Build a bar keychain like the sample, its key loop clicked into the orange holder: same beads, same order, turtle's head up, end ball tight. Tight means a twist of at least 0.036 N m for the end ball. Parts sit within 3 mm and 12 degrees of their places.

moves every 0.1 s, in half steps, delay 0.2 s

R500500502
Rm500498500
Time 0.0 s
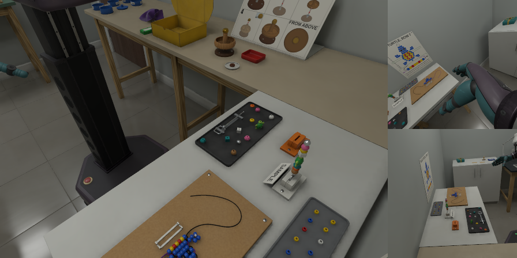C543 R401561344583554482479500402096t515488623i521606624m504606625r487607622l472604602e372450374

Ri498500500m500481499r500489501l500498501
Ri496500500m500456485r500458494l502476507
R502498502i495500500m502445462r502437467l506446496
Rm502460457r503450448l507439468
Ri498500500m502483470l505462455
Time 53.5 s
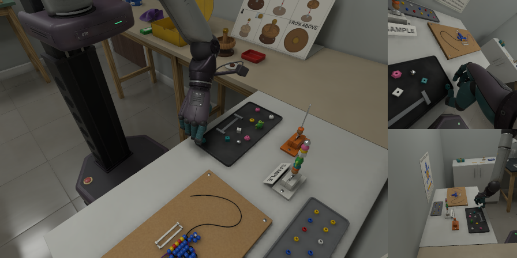C543 R501617361500600500475500403012t517528607i517567607m506544574r490540566l478539559e462488388

R498516500
hold
hold
hold
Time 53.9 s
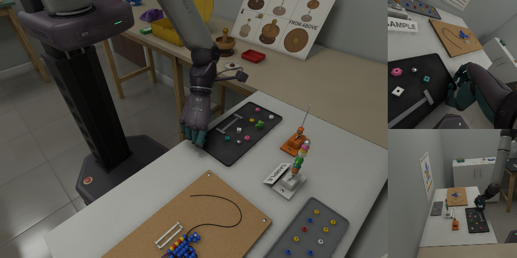C543 R501621361500600500476500403012t517528607i517567607m506544574r490540566l478539559e464491388

R498500500
hold
hold
Rt500505499i500495500
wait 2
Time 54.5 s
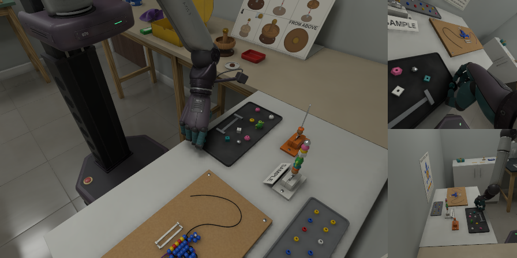C543 R501621361500600500476500403012t517528607i517567607m506544574r490540566l478539559e464492388

Ri500495500
hold
Rt501501500i501495500
Rt501503500i501495500
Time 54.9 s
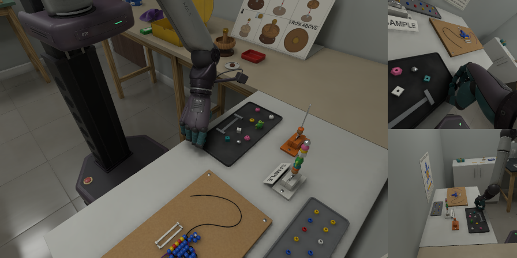C543 R501622361500600500475500403004t517533606i518561608m506544574r490540566l478539559e464492388

Rt500499500i500499499
Rt500501499i500498498m500500499r500500499l500501499
Rt501504498i501496497m500500497r500500497l501500497
R498492502t501505498l501501497
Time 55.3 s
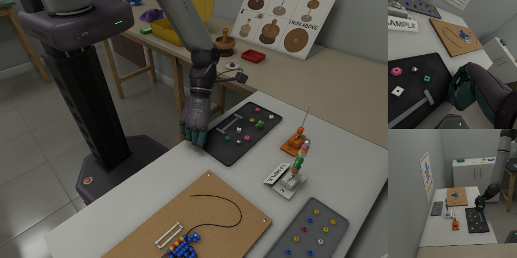C543 R501621361500600500475500403004t517532606i518558608m506544574r490540566l478539559e464492388

R498482502t500506498i501494498m500500497r500500497
R506462501500496500500m500500497r500500497l501501498
R522438499500492500500m500500497r500500497l500500498e479462503
R549420497500486500500m500500497r500500497l500500498
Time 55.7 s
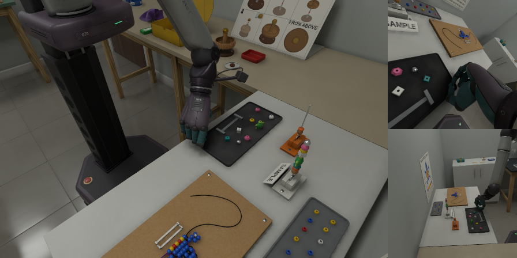C543 R501620361500600500476500403003t518533607i519558608m506544570r490540563l479540556e464491388

R578412493500480500500
R600412492500474500500t501506497m500500497r500501497l500501498
R612412492500470500500
R618412492500468498500m500500497r500501498l500501498e497490506
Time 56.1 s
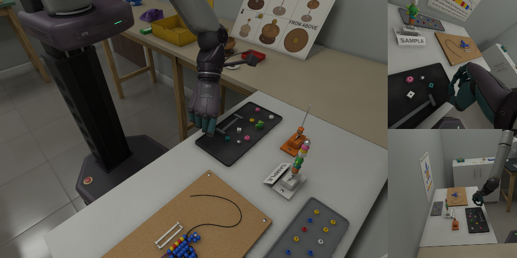C543 R509609360500600500483500401003t517533607i519558608m506544567r490540560l479540554e461485389

R618412492500468498500e500498502
R620414491500468498500m500501498r499501498l500501499
R620420491500468500500
R622432491500468500500
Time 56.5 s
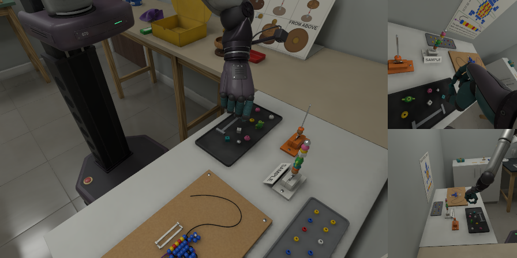C543 R530593359500600500502500400003t518533607i519558608m506544563r490541557l478541552e460483391

R622446491500468500500
R620464493500470498500
R614478492500472498500
R596490493500476498500e540570506
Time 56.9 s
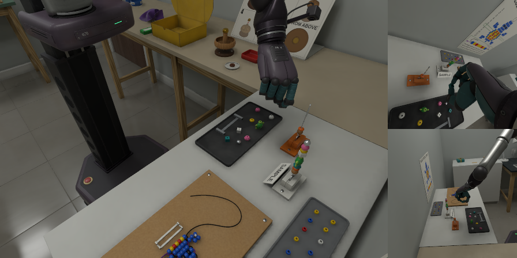C543 R547585357499600500517500402003t518533607i519558608m506545563r490542556l478542551e463486392

R574496494498482498500e532560504
R545498496
R523498497498494498500
hold
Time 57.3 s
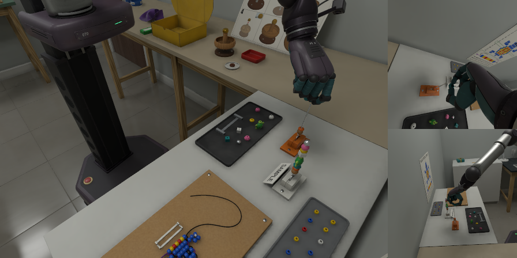C543 R562583356499600500529500404003t518533607i519558608m506545563r490542556l478542551e470496393

hold
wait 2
R498502500500504500500
R498506500500512500500
R498510500500514500500
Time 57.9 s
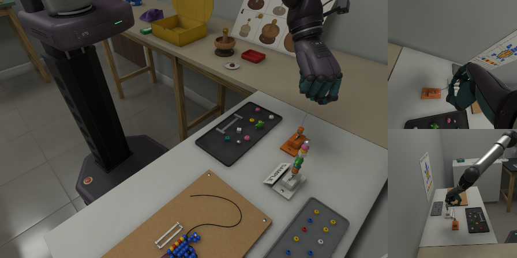C543 R565583356500600499531500405003t518533607i519558608m506545563r490542556l478542551e471499393

R498512500500512500500
R496512499
R496512499
R496512499
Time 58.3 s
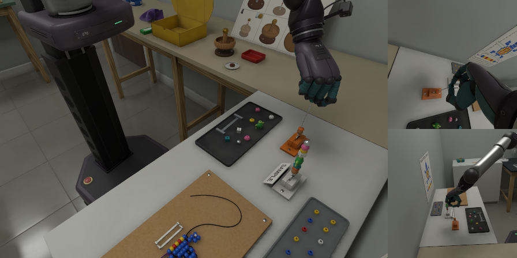C543 R565585356500600500526500403003t518533607i519558608m506545563r490542556l478542551e473501394

R498512500
R498508500
hold
hold
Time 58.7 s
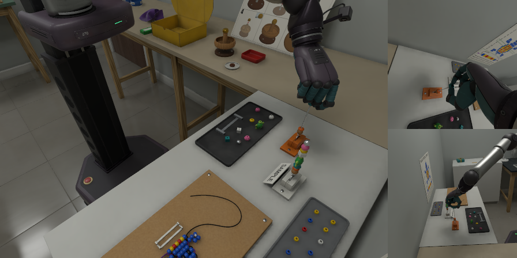C543 R565587356500600500524500403003t518533607i519558608m506545563r490542556l478542551e473502394

R496500499
hold
hold
hold
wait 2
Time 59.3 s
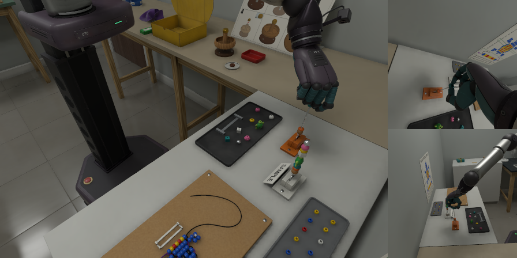C543 R565588356500600500524500403003t518533607i518558608m506545563r490542556l478542551e474503394

hold
R496496499
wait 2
R496512499
R496528499
R496546499
R496558499
R498566502
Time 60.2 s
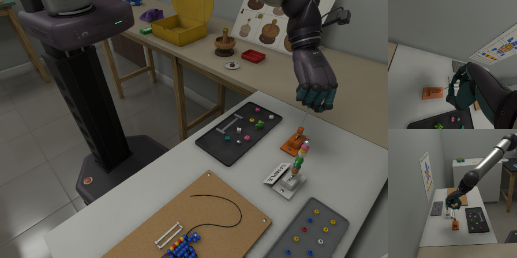C543 R565589356500600500524500403003t518533607i518558608m506545563r490542556l478542551e474503394

R498564502
R498556500
R496542499
R496526499
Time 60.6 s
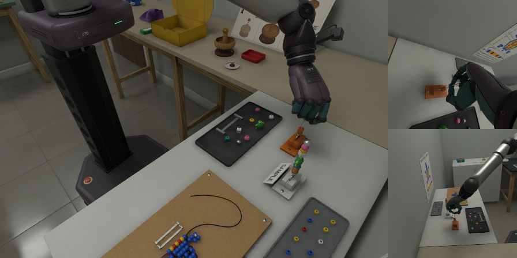C543 R565600356499600500524500403003t518533607i518558608m506545563r490542556l478542551e476510395

hold
hold
hold
hold
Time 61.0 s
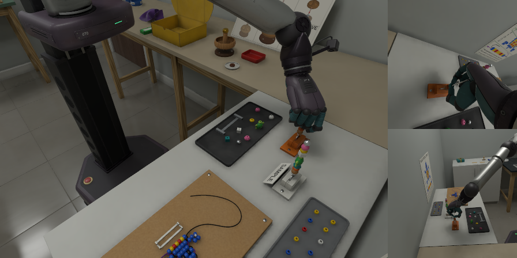C543 R565605356500600500524500403003t518533607i519558608m506545563r490542556l478542551e477512395

Rt500505497i501496498r500501500
Rt500502499i500499499
Rt500499500i500501500r500499500
Rt500496500i499503500r500499500
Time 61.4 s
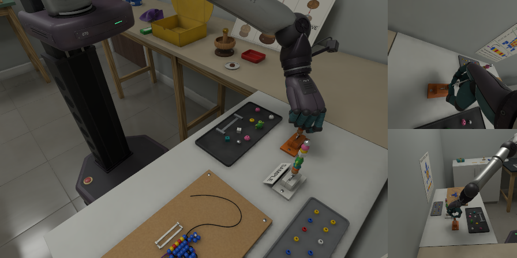C543 R565605356500600500524500403003t518533607i519558609m506545563r490542556l478542551e477513395

Rt500494500i499505500
Ri499507499m500499505r500499504l501498502
Rm500498507l500499503
Rm500498508r500499507l500498506
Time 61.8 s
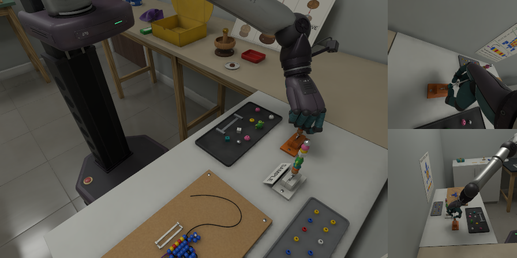C543 R564605356500600500524500403010t518528607i518562608m506545563r490541557l478542551e477513395

Ri500501500m500500506
Rm500501504r500500504l500500503
Rt499501500r500500502l501500502
R490496499r500500502
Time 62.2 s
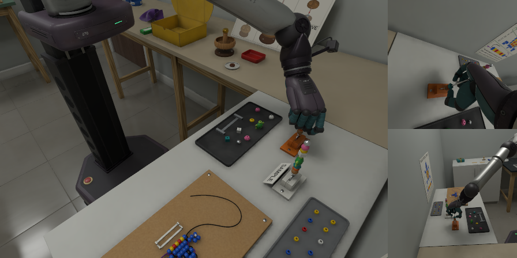C543 R564605356500600500524500403013t518527607i517566607m506543572r490540564l478539557e477513395

R482496497m500500501
R466496499l500500501e478472481
R449498507500496500500
R433504531500488500500
R425510558500480500500
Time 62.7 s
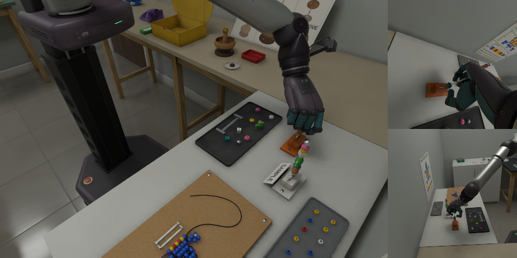C543 R562605356500600500524500403012t517528607i517567608m506543574r490540566l479539559e475509393

R420516580502476500500e472424500
R419522586502474500500e477434507
R429534573502478500500
R446544557502482500500
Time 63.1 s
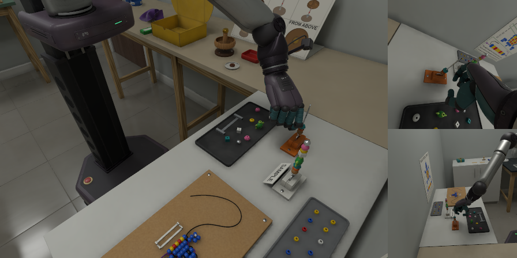C543 R553606363500600499532499405012t517528607i517567608m506543574r490540566l479539559e471499393

R467544536
R481536518
R491522507500498500500
hold
